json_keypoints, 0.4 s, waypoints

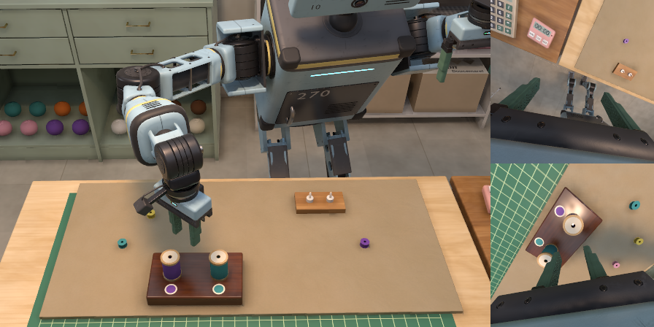R 567 -456 144, 0 -1 -100, -77 -64 1, 40. L 423 181 360, 0 0 -100, 0 -100 0, 110. Base. Camera 1319 -475 996, -73 14 -67, 19 98 0
{"right": {"points": [566.9, -454.7, 263.8, 589.9, -436.7, 143.6, 543.8, -475.5, 144.0]}, "left": {"points": [423.0, 181.0, 479.9, 422.7, 116.0, 359.9, 422.5, 246.0, 359.9]}, "base": [0.0, 0.0, 0.000]}

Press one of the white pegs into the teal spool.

{"right": {"points": [503.2, -321.9, 241.3, 523.6, -304.6, 121.1, 481.0, -340.4, 121.6]}, "left": {"points": [422.5, 181.0, 480.2, 422.3, 116.0, 360.2, 422.2, 246.0, 360.2]}, "base": [0.0, -0.1, 0.000]}
